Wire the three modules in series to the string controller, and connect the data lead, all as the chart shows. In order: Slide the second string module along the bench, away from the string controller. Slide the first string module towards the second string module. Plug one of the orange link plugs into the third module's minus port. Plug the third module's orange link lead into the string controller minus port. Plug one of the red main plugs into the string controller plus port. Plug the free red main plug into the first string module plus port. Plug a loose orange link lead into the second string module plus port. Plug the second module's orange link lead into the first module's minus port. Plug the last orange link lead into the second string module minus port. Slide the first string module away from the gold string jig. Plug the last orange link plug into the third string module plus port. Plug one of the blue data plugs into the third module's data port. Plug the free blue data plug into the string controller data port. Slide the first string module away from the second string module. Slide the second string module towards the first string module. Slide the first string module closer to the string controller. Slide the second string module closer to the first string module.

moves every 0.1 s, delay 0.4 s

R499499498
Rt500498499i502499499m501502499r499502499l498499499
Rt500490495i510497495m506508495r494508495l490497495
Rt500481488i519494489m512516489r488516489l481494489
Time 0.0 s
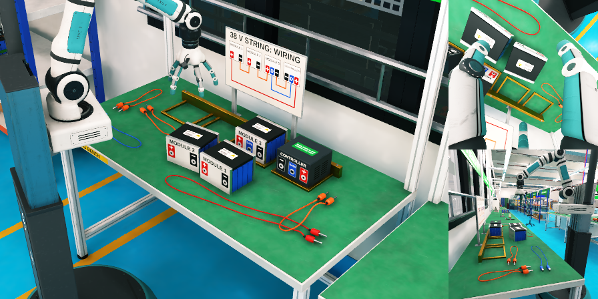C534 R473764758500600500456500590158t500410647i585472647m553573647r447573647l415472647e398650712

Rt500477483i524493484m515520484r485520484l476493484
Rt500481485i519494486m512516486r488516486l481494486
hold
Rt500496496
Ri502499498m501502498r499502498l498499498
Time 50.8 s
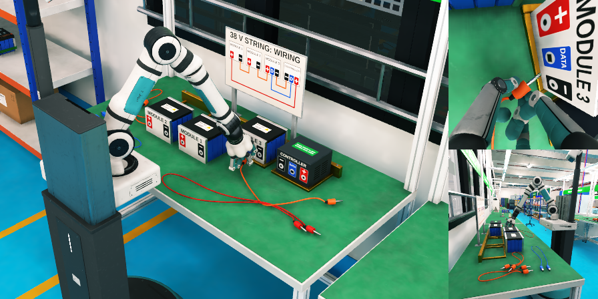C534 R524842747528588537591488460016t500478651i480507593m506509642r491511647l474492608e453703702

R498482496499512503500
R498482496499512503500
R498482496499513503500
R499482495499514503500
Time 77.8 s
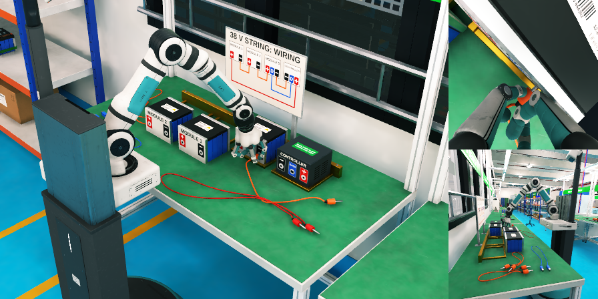C534 R532840754521595521564503423023t500497645i480507593m509525648r486525650l474492608e457707708

Rt500486503i498500498
Rt500486503
Rt500486502i500500501m502497499r500499499
Rt500485502i502499504m500498498r501500499
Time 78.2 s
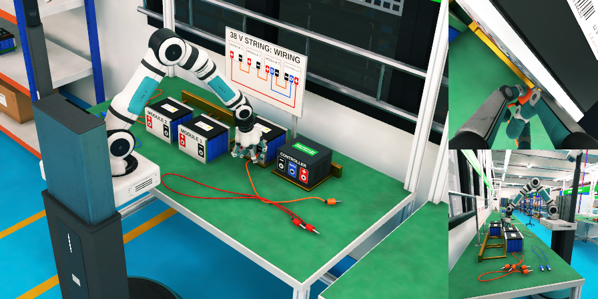C534 R532840754521595521564503423024t500496646i481506594m509525648r486525650l474492608e457706708

Rt500484502i505499507r501500498
Ri506499508
hold
Ri501500501m500497499
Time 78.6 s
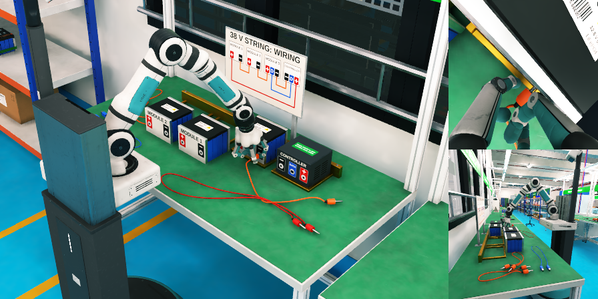C534 R532840755522595522564503423039t500477650i478507590m514524647r483526648l474492608e457707708

Rt500499501i501500501m502497499r499499499
Ri500500502m503497498r498499499
Ri501500504m504497498r498499498
R501500501i502499505m505497499
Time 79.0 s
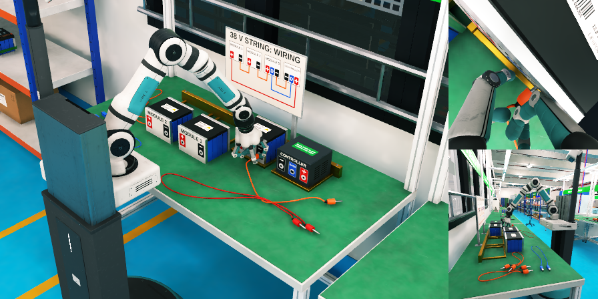C534 R532840754522595522564503423048t500464652i480507593m516525646r483527646l474492608e457707708

R499500496498497501500i503499505m505497499
R496500490496494501500i503499504m505496499r498499499
R493500486495493502500i502500501m505497498r498500499
R492499485496494502500i499500498m503498498
R494499489497496501500i498500497m503499499
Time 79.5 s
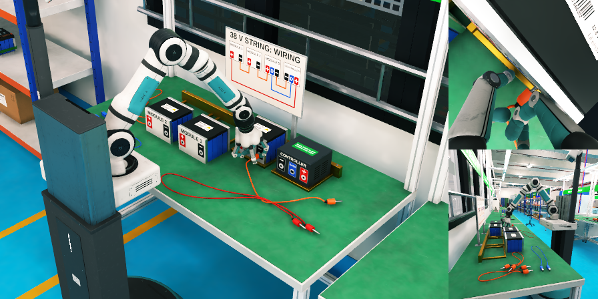C534 R532841755522595522564503423050t500463653i479507593m516524645r482526645l474492608e457707708

Rt500504498
Rt500505497
Rt500505497
R499499498t500504498
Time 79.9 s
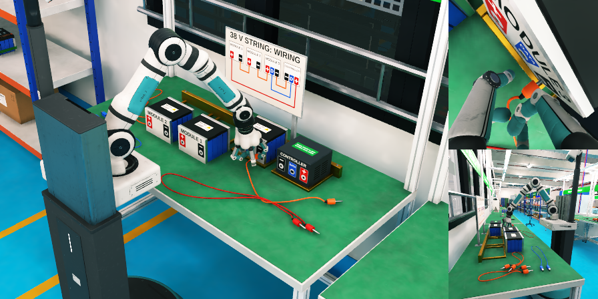C534 R530841751518596519570501428050t500463653i482506596m522521644r480526644l474492608e456706707

R499499497t500503498
R499499497501501499500t500503498
Rt500503498
Rt500503498
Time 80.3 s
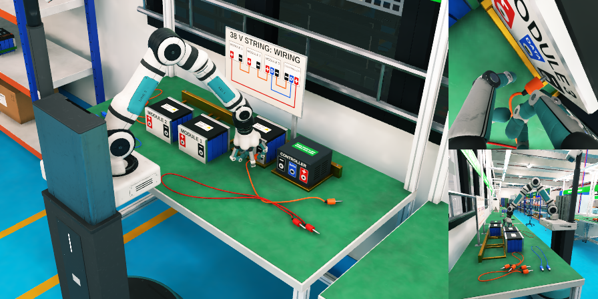C534 R529841749517597518571500430048t500468650i480506594m524520643r480526644l474492608e456705707

Rt500503498
Rt500503498
Rt500504503m492501501r503497501
Rt500507501
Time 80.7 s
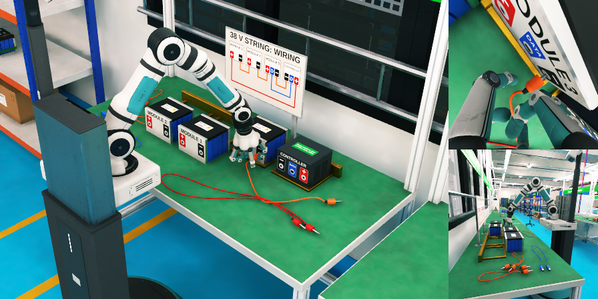C534 R529841748518597518571500429046t500472648i480506594m524520643r480526644l474492608e456705706

Rt500507500m492501501r503497501
Rt500512496m495498501r503497501
Rt500512495m497497501r503497501
Rt500512495m497497501r503497501
Rt500511495m497496500r503497500
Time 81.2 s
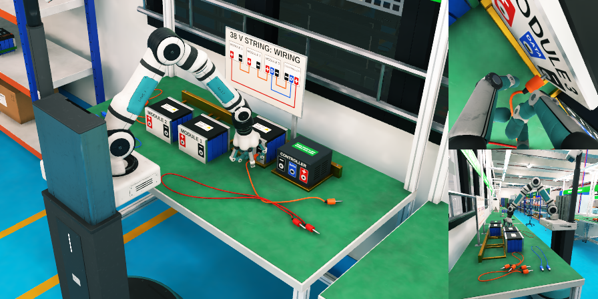C534 R529841748518597518571500429039t500478648i480506594m519521644r481524644l474492608e456705706

Rt500511495m497495499r503496499
Rt500512492m496495498r504495499
Rt500513491m497494498r504495499
R500499499t500513491r504495499
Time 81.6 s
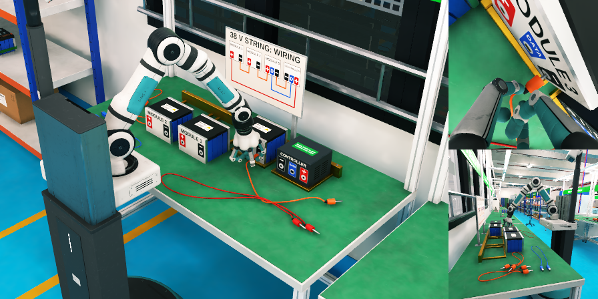C534 R529841748518597518571500429024t500491643i480506594m514519645r484521646l474492608e456705706

Rt500512491r504495498
Rt500512491r504494497
Rm498492497r504494497
R503500500
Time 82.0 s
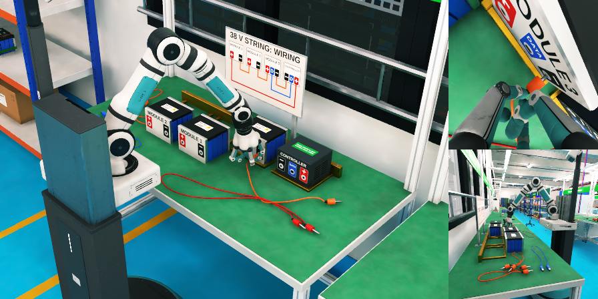C534 R529841748518597518571500429013t500499640i480506594m511519646r488517645l474492608e455705706

R506500503
R508500505
R510500507r504495497
R509501508
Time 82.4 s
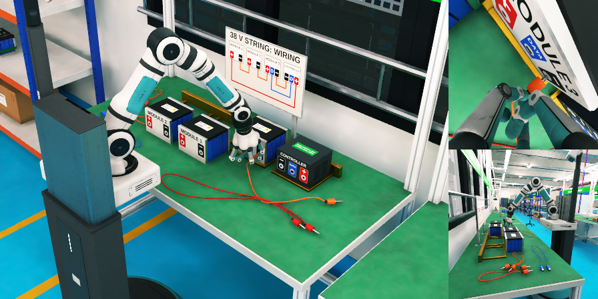C534 R529840748518597518571500429010t500501639i480506594m511520646r492512643l474492608e455705706

R509499510m502496499r504494497
R509499510t500507494m501496499
R509499510
R508499509
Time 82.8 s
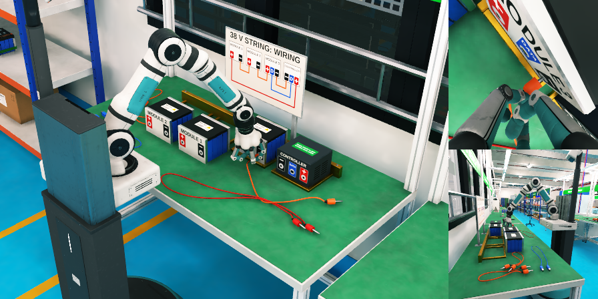C534 R530841749518597518571500429010t500506636i480506594m508517644r491512644l474492608e457706707

Rt500504497
Rt500503497
hold
hold
